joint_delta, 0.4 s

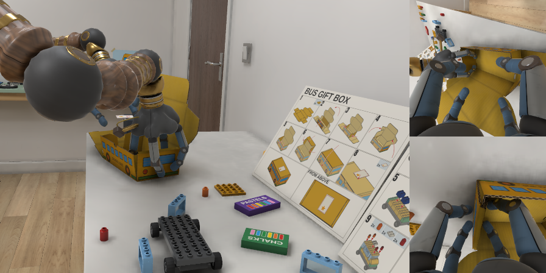R joints 56 59 -98 110 49 -81 1, 667 -190 33, 24 9 -97, 56 80 22, 41, tips 0 -30 179, 43 -2 180, 0 30 179, -30 0 179. L joints 54 59 -92 113 82 -59 6, 620 0 159, 8 -72 -69, -66 48 -58, 94, tips 0 69 179, 50 0 179, 0 -45 179, -96 0 179. Torso joints 322. Base. Camera 191 -1131 371, 53 82 -23, 84 -53 6

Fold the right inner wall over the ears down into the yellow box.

R500500500500500500500499t500500500i492501499r500500499 L492496499495493503503484t500492500i491500500m500509500r506500500 B500500500
